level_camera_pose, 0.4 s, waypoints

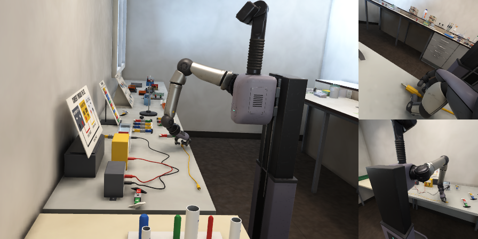R 52 557 1768, -4 91 42, 100 0 10, 12, tips 14 22 90, 15 57 91, 6 36 62, -8 34 55. Base. Camera 568, 1 23 97, 100 -6 0
R513639692496591542600500510012t500500500i500500500m500500500r500500500 B500500500

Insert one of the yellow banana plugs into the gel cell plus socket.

R513643693496591542599500510012r500500499
